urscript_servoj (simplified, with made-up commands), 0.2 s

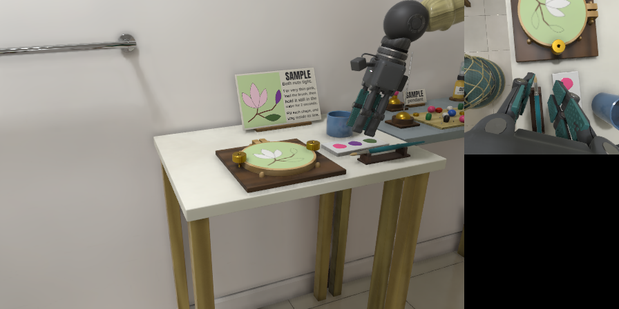R joints 140 73 30 130 92 56 8, 582 -344 93, 22 21 -95, 66 -75 -2, 37. Torso joints 590. Base. Camera 234 450 351, 65 -66 -37, -72 -69 -3
servoj([2.4480, 1.2820, 0.5300, 2.2608, 1.6019, 0.9837, 0.1424])
rq_move(170)
set_torso([0.590])
set_base([0.000, 0.000, 0.0000])

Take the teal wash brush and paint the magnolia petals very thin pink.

servoj([2.4621, 1.3393, 0.5296, 2.2496, 1.6750, 1.0036, -0.1839])
set_base([0.000, 0.000, 0.0002])
